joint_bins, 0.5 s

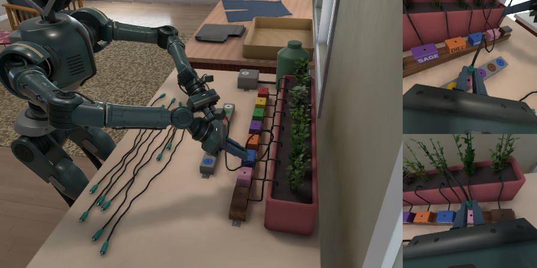R joints 90 40 -102 66 -115 27 37, 745 -274 142, 82 14 -56, 16 -99 0, 13. L joints 80 22 -96 84 -138 31 47, 624 -37 92, 64 -54 -55, -65 -76 -1, 12. Torso joints 326. Base. Camera 846 -1152 780, -21 81 -54, 97 23 -3

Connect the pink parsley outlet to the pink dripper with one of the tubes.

121 124 125 123 112 119 145 1 127 128 128 127 127 127 128 0 130 128 128 128
